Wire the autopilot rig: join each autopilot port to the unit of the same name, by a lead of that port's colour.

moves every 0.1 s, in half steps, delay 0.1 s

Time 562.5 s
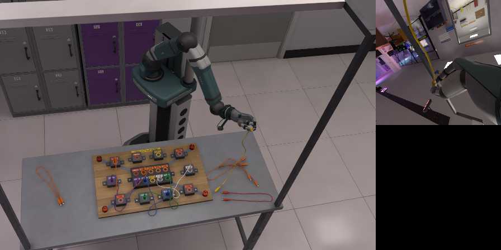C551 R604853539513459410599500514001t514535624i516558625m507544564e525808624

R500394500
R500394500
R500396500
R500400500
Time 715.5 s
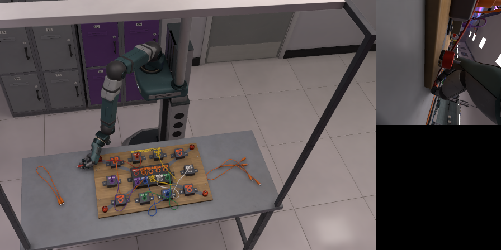C551 R402961542422556470531493405001t514534624i516556625m506544567e443846606

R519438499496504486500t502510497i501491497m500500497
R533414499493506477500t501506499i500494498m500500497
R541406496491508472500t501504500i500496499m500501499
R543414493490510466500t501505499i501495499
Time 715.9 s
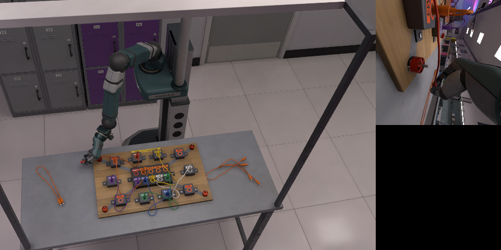C551 R407948542428563470527486405001t514534624i516556625m506544564e446835609

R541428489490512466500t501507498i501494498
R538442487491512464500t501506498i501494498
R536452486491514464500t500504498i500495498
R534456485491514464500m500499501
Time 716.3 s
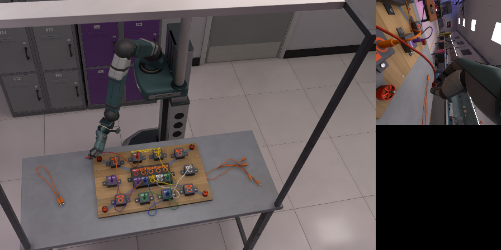C551 R416934540444577471513474404002t514534624i516556625m506545564e453820616

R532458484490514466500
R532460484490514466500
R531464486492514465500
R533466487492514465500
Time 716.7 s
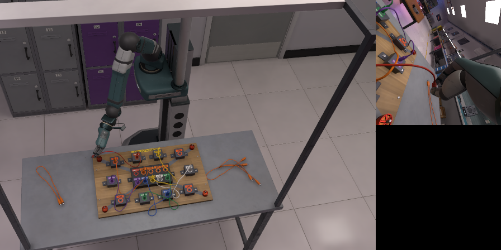C551 R424926537462587470496466406002t514533624i516556625m506544565e458813621

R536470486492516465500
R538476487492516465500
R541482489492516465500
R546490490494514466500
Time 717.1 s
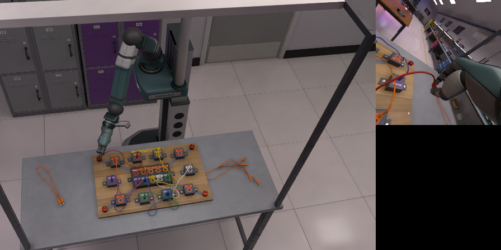C551 R432920534481593469476465409002t514533624i516556625m506544565e462809624

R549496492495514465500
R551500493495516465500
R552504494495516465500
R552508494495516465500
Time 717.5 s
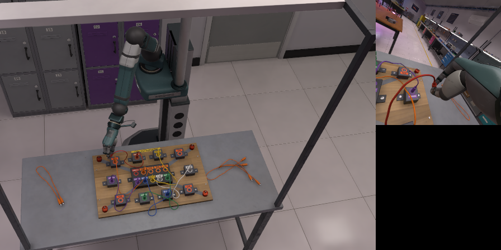C551 R443920533502594466458470414002t514533624i516556625m506544565e465807625

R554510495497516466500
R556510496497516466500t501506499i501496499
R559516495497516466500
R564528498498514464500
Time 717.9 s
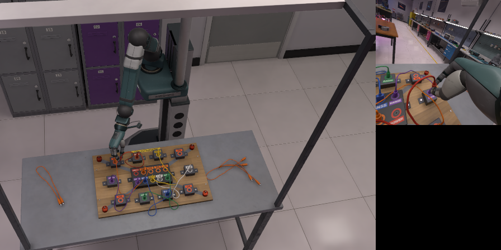C551 R455922531521590462442480421002t514533624i516556625m506544565e468808623

R570546499500514465500t501505499
R572562503499510469500
R559570502500508477500
R532566500501504487500
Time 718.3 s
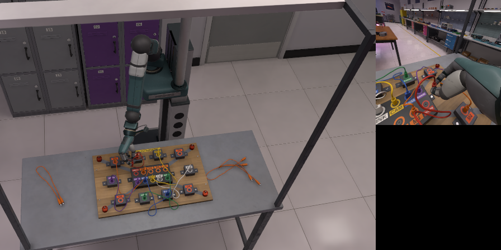C551 R469932531538583459432495427001t514534624i516557625m506544565e472813617

R509552496501502494500
R498536496
R497520498
hold
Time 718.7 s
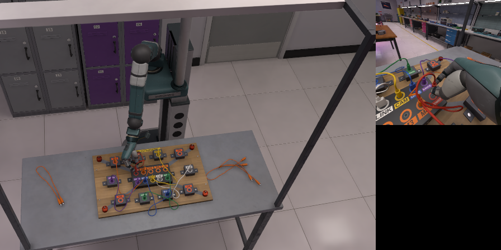C551 R472942531540582459431498428001t514534624i516557625m506544565e473820610

hold
R499500502
R499500502500500500500
hold
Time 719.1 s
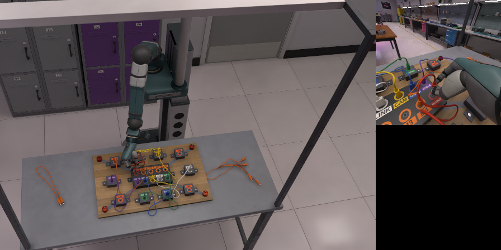C551 R472943531540582459431498428001t514534624i516557625m506544565e473821610

hold
R500500500
hold
R502504501
R503508502503500499500t501506498i501494498
R505512503507500500500
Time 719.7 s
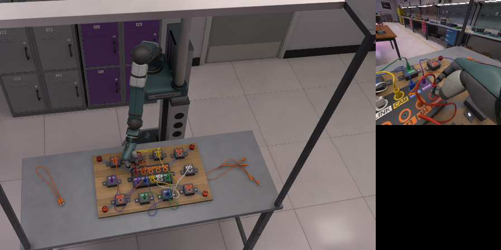C551 R472943531540582459431498428001t514534624i516557625m506544565e473821610

R505512503508500498500
R502512504
R502508501
R500506500
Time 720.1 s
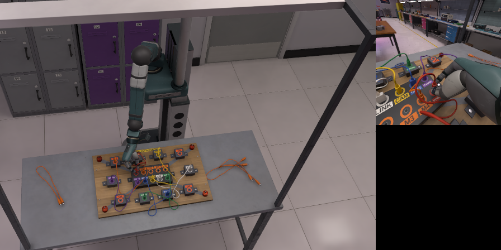C551 R473945531541583463431502428001t514534624i517557625m506544565e473822609

R500504500
R499502502
R501502503
R499502502
